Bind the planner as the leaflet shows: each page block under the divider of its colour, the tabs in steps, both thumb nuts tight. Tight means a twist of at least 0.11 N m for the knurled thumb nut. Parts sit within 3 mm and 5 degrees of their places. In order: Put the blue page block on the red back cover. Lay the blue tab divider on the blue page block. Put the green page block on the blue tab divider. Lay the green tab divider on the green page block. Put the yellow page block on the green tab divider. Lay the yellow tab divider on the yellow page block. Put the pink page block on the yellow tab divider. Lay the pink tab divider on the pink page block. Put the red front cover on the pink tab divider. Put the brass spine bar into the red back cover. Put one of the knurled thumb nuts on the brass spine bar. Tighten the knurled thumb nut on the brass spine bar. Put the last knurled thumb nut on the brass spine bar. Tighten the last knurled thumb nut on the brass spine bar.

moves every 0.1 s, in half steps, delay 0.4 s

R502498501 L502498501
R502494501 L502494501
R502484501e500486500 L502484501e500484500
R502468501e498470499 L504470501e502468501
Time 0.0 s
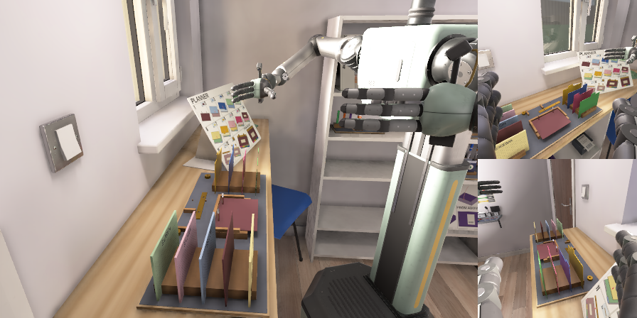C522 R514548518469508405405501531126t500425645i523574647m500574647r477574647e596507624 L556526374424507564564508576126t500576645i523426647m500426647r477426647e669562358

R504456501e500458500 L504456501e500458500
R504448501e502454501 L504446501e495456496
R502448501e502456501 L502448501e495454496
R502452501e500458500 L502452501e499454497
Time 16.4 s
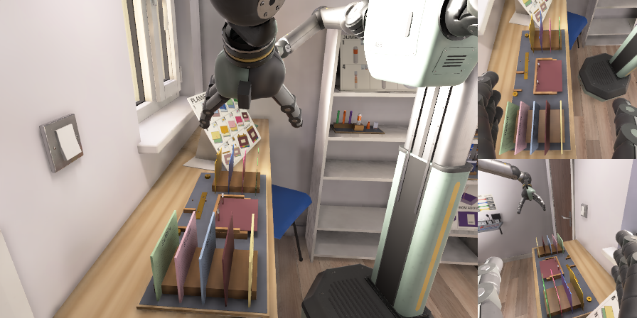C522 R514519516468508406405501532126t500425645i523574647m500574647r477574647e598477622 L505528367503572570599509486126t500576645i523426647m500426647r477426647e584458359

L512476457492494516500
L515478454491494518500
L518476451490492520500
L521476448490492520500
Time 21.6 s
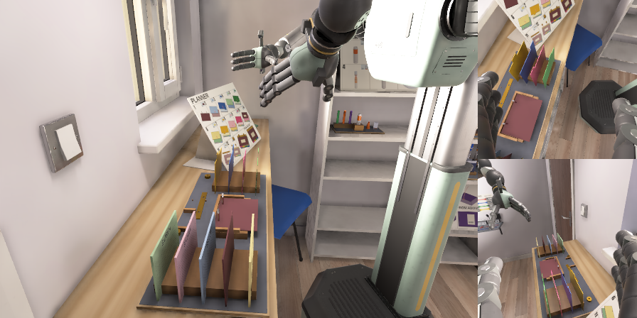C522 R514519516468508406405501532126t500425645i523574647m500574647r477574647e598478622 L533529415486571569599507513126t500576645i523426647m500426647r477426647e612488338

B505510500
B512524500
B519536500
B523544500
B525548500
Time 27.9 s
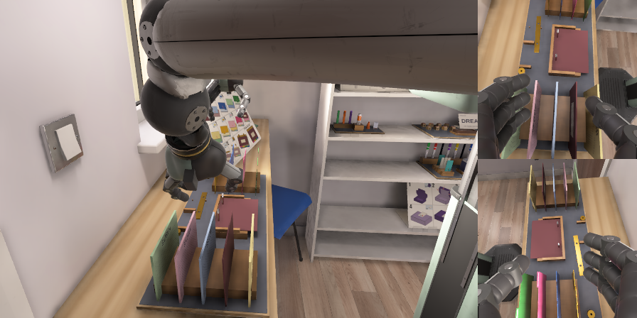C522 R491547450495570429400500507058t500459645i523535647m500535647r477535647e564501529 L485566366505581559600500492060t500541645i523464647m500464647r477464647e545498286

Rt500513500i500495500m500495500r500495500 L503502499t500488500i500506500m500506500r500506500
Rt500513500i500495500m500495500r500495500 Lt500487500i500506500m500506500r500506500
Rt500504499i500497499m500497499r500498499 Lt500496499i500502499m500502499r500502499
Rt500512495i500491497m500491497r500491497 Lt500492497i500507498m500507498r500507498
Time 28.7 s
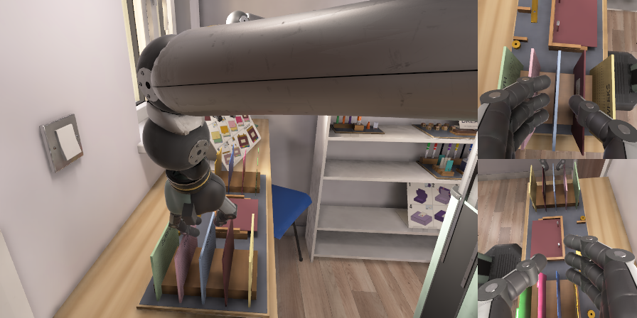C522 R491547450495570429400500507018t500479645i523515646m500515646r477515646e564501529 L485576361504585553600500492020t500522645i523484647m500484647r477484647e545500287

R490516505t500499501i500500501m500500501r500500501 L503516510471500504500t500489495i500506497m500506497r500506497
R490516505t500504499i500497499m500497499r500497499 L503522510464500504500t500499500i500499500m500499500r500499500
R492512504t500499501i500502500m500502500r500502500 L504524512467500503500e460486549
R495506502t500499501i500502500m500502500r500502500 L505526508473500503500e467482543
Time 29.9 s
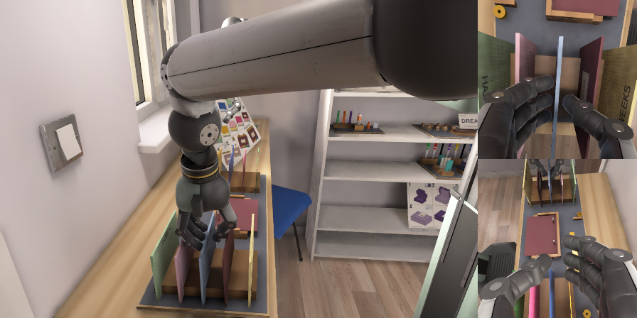C522 R488552451495571430400500507012t500484644i523514646m500514646r477514646e562502528 L485586364502598520600500492008t500514645i523489647m500489647r477489647e535496299

L503478499502500501500t500483491i500508496m500508496r500508496
L504458501506500500500t500473482i500514492m500514492r500514492
L505436504511500500500t500471481i500516492m500516492r500516492e503464486
L505418508520502499500t500471481i500517492m500517492r500517492e511458476
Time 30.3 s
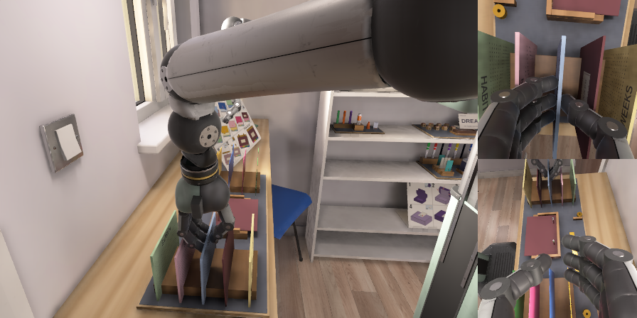C522 R488552451495571430400500507012t500484645i523514646m500514646r477514646e562502528 L485586364502598521600500492001t500511646i523492647m500492647r477492647e535496299

L506400513531500497500t500472482e520466465
L510400519536500496500e527480463
L511406523536502501500e529488464
L515426533533502510500e531504463
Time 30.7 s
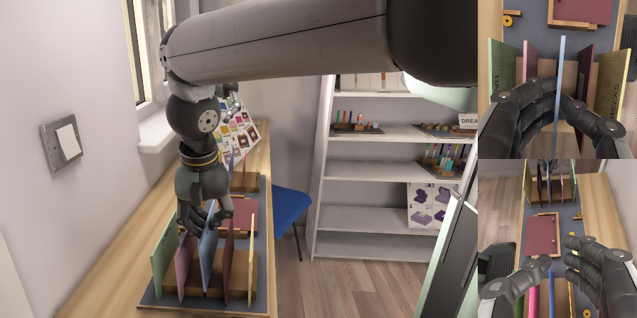C522 R488552451495571430400500507012t500484645i523514646m500514646r477514646e562502528 L485576365502596526600500492000t500508644i523493646m500493646r477493646e537490295

L524454545525502520500e534522466
L534484558517502530500
L539508568511500540500
L542522576507500545500
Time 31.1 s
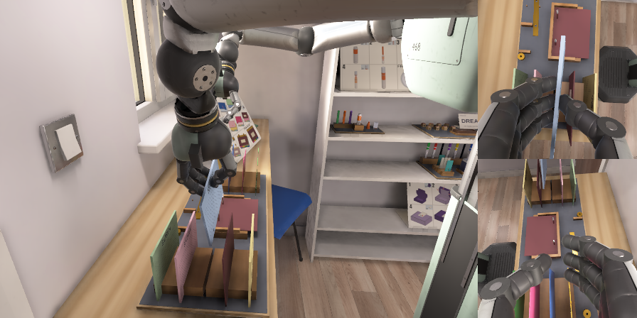C522 R488552451495571430400500507012t500484645i523514646m500514646r477514646e562502528 L487555370501587550600503492000t500508644i523493646m500493646r477493646e545487286

L542526577506500547500
L540528575506498547500
L541530569506498547500e504554512
L537534556504494546500e505558515
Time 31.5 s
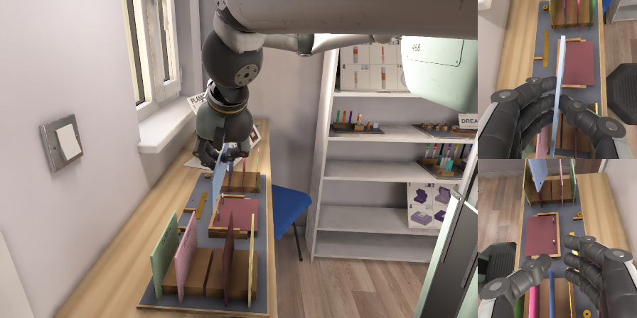C522 R488552451495571430400500507012t500484645i523514646m500514646r477514646e562502527 L493553384481579559595529492000t500508644i523493646m500493646r477493646e550494280

L534538545500490545500e515582516
L530540533499488542500e532604518
L523536519498486533500e542606520
L518536509498486529500e545604528
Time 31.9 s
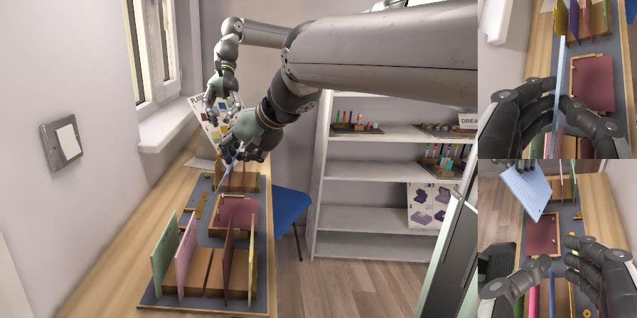C522 R488552451495571430400500507012t500484645i523514646m500514646r477514646e562502527 L500559399455566561580560494000t500508644i523493646m500493646r477493646e551505282

L516534508496488528500e547604539
L516538508496486528500e554612556
L516540508497484531500e560610567
L518546509496482535500e566606576
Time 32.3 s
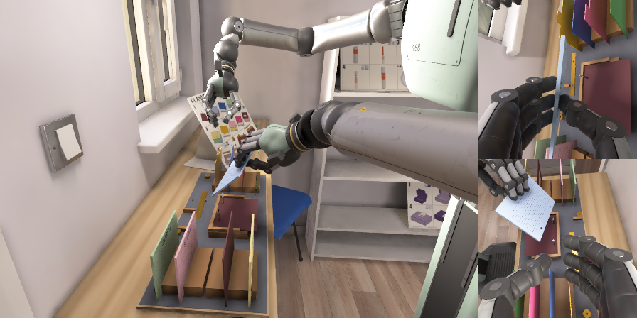C522 R488552451495571430400500507012t500484645i523514646m500514646r477514646e562502527 L506567406434551555561579499000t500508644i523493646m500493646r477493646e559526287

L520552510494480538500e565594584
L525556514493480542500e564582590
L524552515493480542500e574572587
L522544515494482538500e578558578
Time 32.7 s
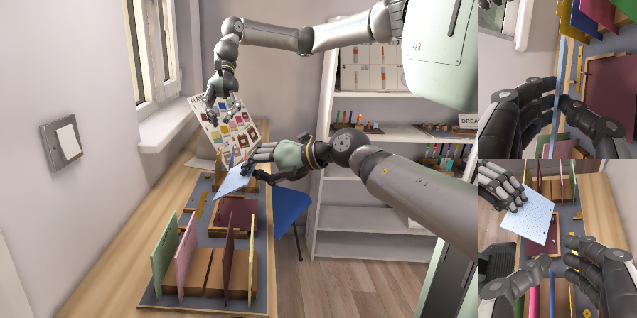C522 R488552451495571430400500507012t500484645i523514646m500514646r477514646e562502527 L509575408420538547544590501000t500508644i523493646m500493646r477493646e571548299

L517532511496486528500e559538558
L513522505497492518500e537522539
L506510502e516510519
L503502499
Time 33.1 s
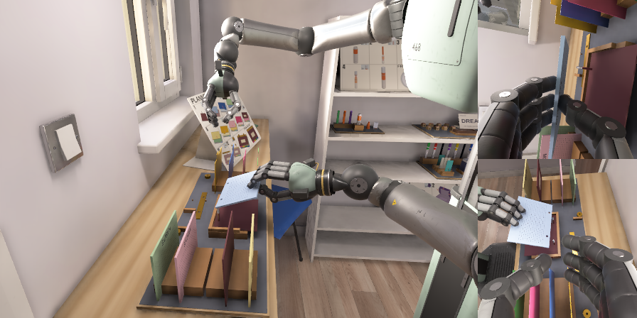C522 R488552451495571430400500507012t500484645i523514646m500514646r477514646e561502527 L513585410407515534516599501000t500508644i523493646m500493646r477493646e587563316

Lt500473483i500518491m500518491
hold
hold
hold
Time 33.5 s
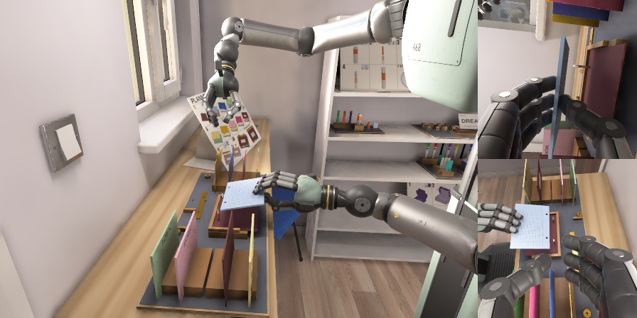C522 R488552451495571430400500507012t500484645i523514646m500514646r477514646e561502527 L515589412404505529505600500000t500508644i523493646m500493646r477493646e592566321

R503496497
hold
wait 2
L496502499
L492504499e506502507
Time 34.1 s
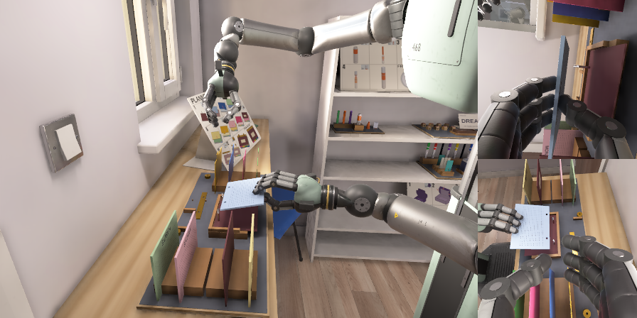C522 R488552451495571430400500507012t500484645i523514646m500514646r477514646e561502527 L515589412404505529505600500000t500508644i523493646m500493646r477493646e592566321

L485508501502498501500e512504509
L483510500e508504512
L487510500
L494506498
L498508499
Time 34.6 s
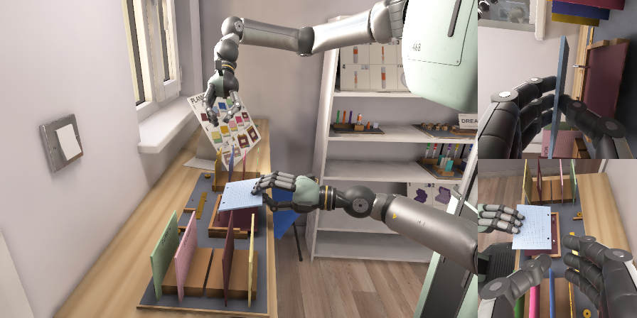C522 R488551451495571430400500507012t500484645i523514646m500514646r477514646e561502527 L513590412404505529505600500000t500508644i523493646m500493646r477493646e593567322

L501508498
L503508499
L503506499
L503506499501500498500
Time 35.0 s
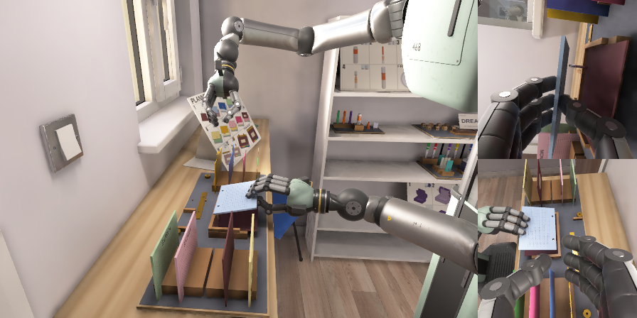C522 R488552451495571430400500507012t500484645i523514646m500514646r477514646e561502527 L510592412404505528505600500000t500508644i523493646m500493646r477493646e593567324

L501508498
L501512498501500496500
L501514498500500494500
L501512498500500494500
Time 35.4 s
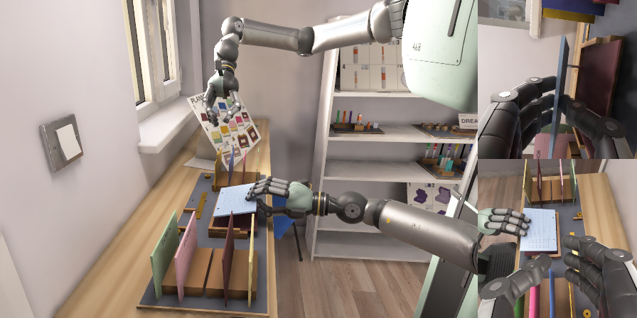C522 R488552451495571430400500507012t500484645i523514646m500514646r477514646e561502527 L510594412404505528505600500000t500508644i523493646m500493646r477493646e594567324

L501508498500500496500
Lt500474484r500518491
hold
hold
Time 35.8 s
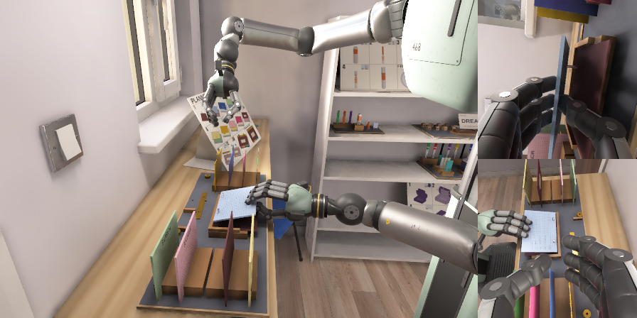C522 R488552451495571430400500507012t500484645i523514646m500514646r477514646e561502527 L510597412404509528509600501000t500508644i523493646m500493646r477493646e594567324

R506510507504500501500t500498500i500502500m500502500r500502500 Lt500486493i500509496m500509496r500509496
R511524517508500501500 Lt500499500i500501500m500501500r500500501
R517544534513502499500 Lt500501500i500499500m500499500r500499500
R521560546518502498500 L501496498
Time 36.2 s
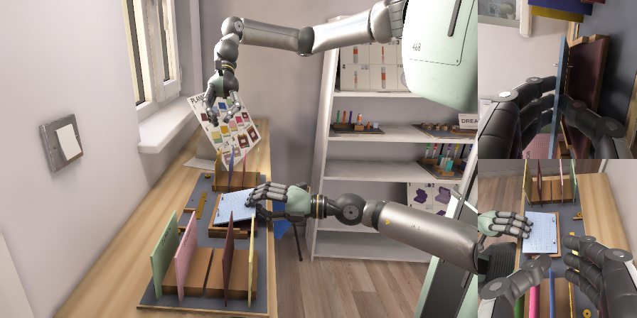C522 R488552451495571430400500507012t500484645i523514646m500514646r477514646e561502527 L510598412405510528511599501000t500508644i523493646m500493646r477493646e594567324

R523566551522500500500e513498511 Lt500500499i500499499m500499499r500499499
R524564550522500500500 L501496498t500500499i500499499
R518548539518502498500 L503494497t500504499i500495499m500495499r500495499
R513530522511500498500 Lt500506500i500494500m500495500r500495500
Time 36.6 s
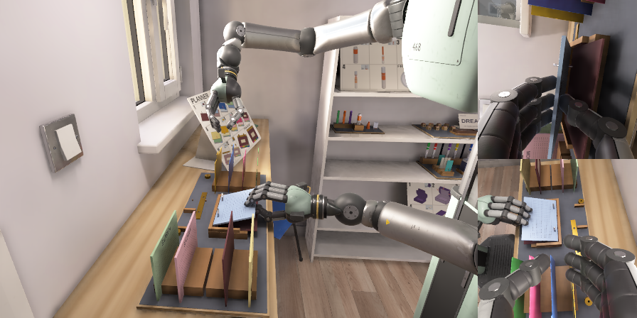C522 R491561458495577437400500508016t500482645i523516646m500516646r477516646e564503529 L510598412405510528511599501002t500510645i523491647m500491647r477491647e594567324

R507514509 L508496496t500507500i500496500
R504502501 L514496497
R503498499 L525496496t500502500
L534498496t500500501
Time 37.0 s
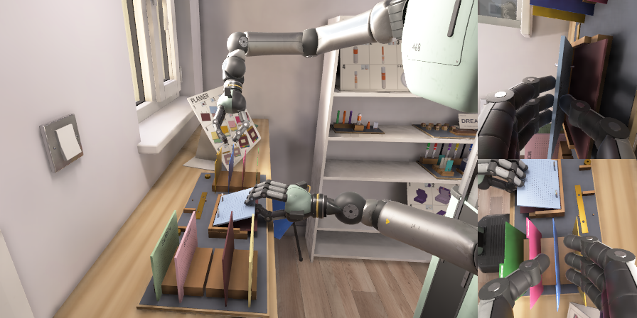C522 R495572468496584447400500508016t500482645i523516646m500516646r477516646e566503531 L510598412405510528511599501008t500513644i523487646m500488646r477488646e594567324

L539498493
L538498495
L529500496t500498500
L518500496e503500499
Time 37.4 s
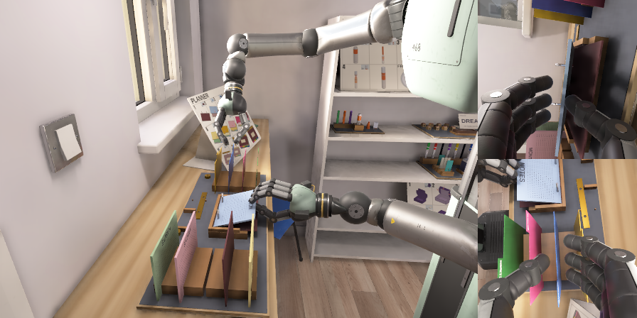C522 R495573468496585447400500508016t500482645i523516646m500516646r477516646e567503531 L515597412405510528511599501014t500518645i523486646m500486646r477486646e597568323

L510500497e496500500
hold
hold
hold
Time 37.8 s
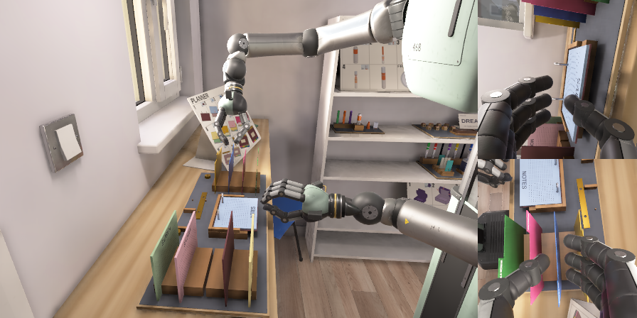C522 R495573468496585447400500508016t500482645i523516646m500516646r477516646e567503531 L521597411405510528511599501013t500517645i523486646m500486646r477486646e600568322

hold
hold
L501498496
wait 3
R501504496506500500500 L496492494502502494500
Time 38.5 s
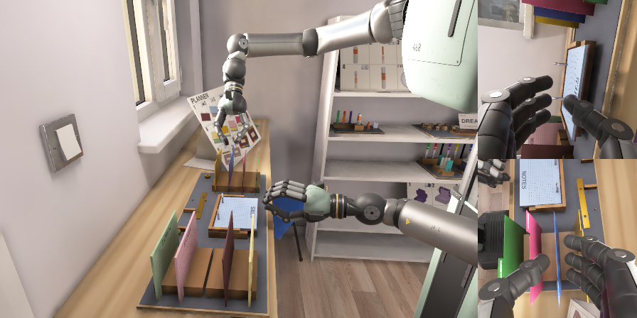C522 R495573468496585447400500508016t500482645i523516646m500516646r477516646e567503531 L521597411405510528511599501012t500516645i523486646m500486646r477486646e600568322

R502510494515500499500 L490484488502504488500
R500518487524502498500e472482483 L480474480506506479500
R500526483533502497500e460468475 L472464472507510470500
R501530485535500498500e451474465 L467456468509512465500
R502532488531500497500e455480462 L465454468510514461500
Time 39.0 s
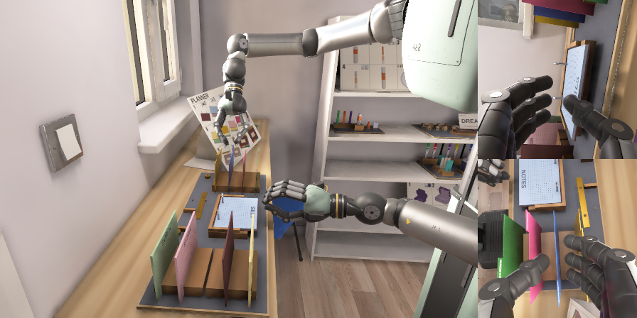C522 R495574468496586450400500508016t500482645i523516646m500516646r477516646e565503530 L520596410405513529514599501012t500516645i523486646m500486646r477486646e598567319

R503530493522500498500e468486471 L467452468510514461500
R501522496513500500500i500499500m500499500e481494482 L468454471510514463500
R503516499t500504500i500496500m500496500r500496500e489500489 L471456474507512464500e430408418
R503508499 L473462475506512468500e428398430
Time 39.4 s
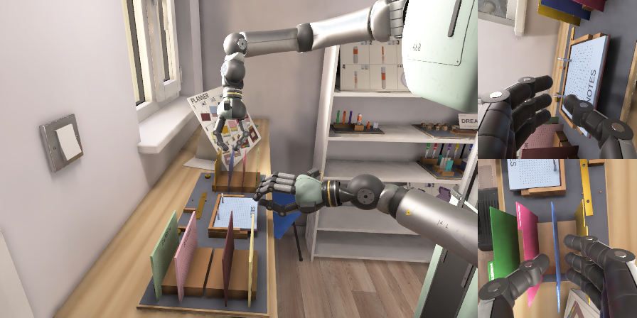C522 R495580466498596471400500508016t500482645i523516646m500516646r477516646e556497524 L514589405413532537537593505012t500516645i523486646m500486646r477486646e589558303

R503504499t500504500i500495500m500495500r500496500 L477468476507512470500e432400447
Rt500504500i500495500m500495500r500495500 L474468473507510469500e432398460
Rt500504500i500495500m500495500 L472470472506512466500e436406476
Rt500504500i500495500m500495500r500495500 L467466468506512462500
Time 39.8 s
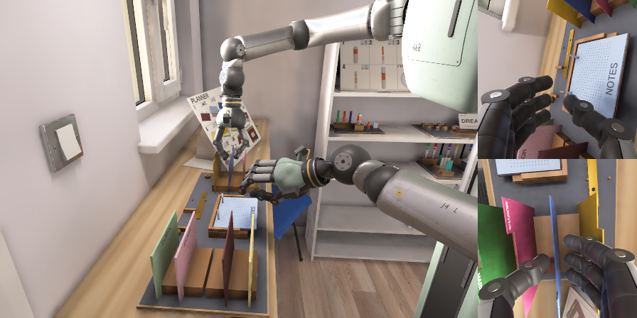C522 R495585466498598479400500508013t500483645i523514646m500514646r477515646e554496521 L506580399427551546560580507012t500516645i523486646m500486646r477486646e576540286

Rt500504500i500495500m500495500r500495500 L462460464507512458500
R502490501t500504500i500496500m500496500r500495500 L460458464508514456500
R502478501t500502500 L459456466509514454500
R503460497496500500500t500509496i500495498m500495498r500496498e499472504 L461454466509514454500
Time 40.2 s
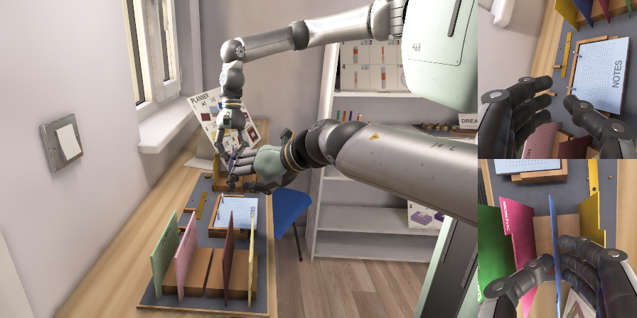C522 R495586465498598479400500508003t500488645i523509647m500509647r477510646e554497521 L500573393444562554577564506012t500516645i523486646m500486646r477486647e564520279

R503438493489500500500t500521488i500489494m500489494r500490494e505460510 L459452468510514455500
R502418488480500501500t500529480i500484491m500484491r500485491e514464520 L460454470509514459500
R500404483471500502500t500528482 L466460472508512462500e445468539
R501400479466500504500m500484492r500485493 L474466479507510469500e452464538
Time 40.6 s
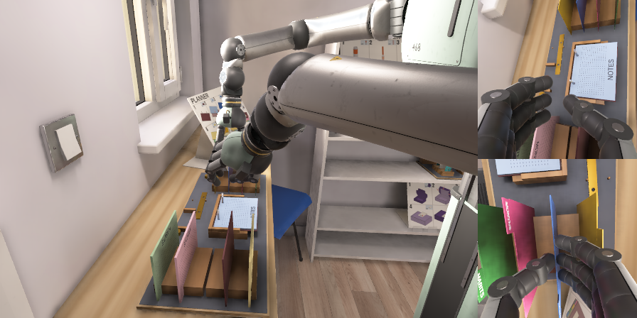C522 R495583465498598479400500508000t500490645i523506647m500506647r477506647e554494522 L492564385471572562593537502012t500516645i523486646m500486646r477486647e556510281

R502402471463498508500 L480472484506508479500e461472535
R508426460469498514500e535510526 L491486490502504488500
R515456448480498525500e538526525
R520484435487498534500e532528523
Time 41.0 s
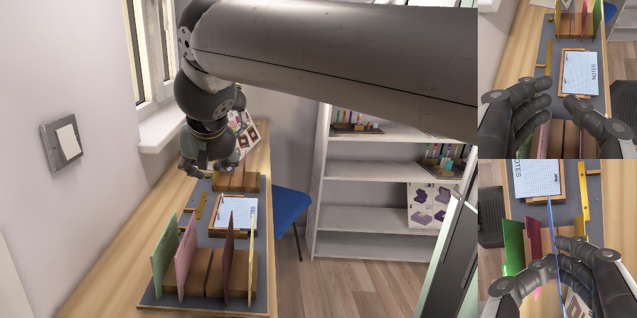C522 R494565462496593463400499509000t500492643i523505646m500505646r477505645e560487529 L484554379498572569600508495012t500516645i523486646m500486646r477486647e546503287

R524506426495498541500 L503498499
R528522419502500546500
R527526416503500548500 L500498500500500500500
R528528419503502548500
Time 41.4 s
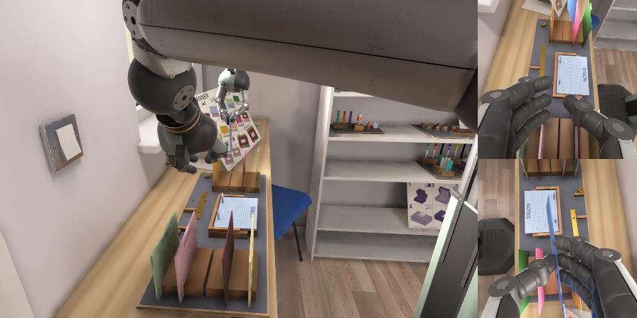C522 R495551452484583446401487508000t500492643i523505646m500505646r477505646e568490535 L482552377506570571600500492012t500516645i523486646m500486646r477486647e543502290

R528530425503504548500
R528534436506506547500
R525536456507508543500
R525540467507512539500
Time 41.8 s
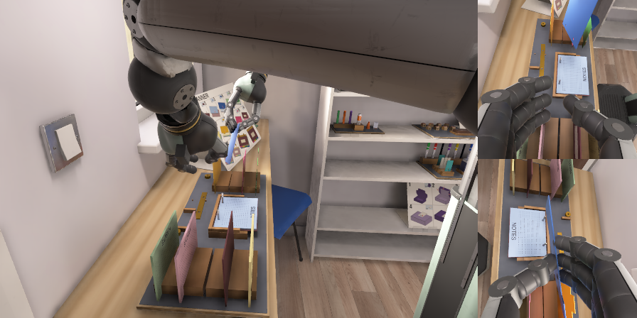C522 R500556434458574447411455507000t500492643i523505646m500505646r477505646e571499535 L482552377506570571600500492012t500516645i523486646m500486646r477486647e543502290

R522538481507514533500e539598476 L504498501
R516534491509514527500e544602467
R514534492507512526500e542604456
R516538491508512529500e542612439
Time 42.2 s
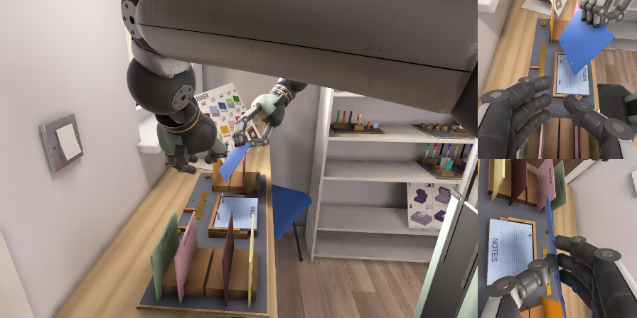C522 R505563422434558452431428507000t500492643i523505646m500505646r477505646e574515532 L482552377506570571600500492012t500516645i523486646m500486646r477486647e543502290

R516542491510516531500e550616423
R516544491512518532500e557608415
R521552489514520537500e556598408
R523554485514522542500e548582405
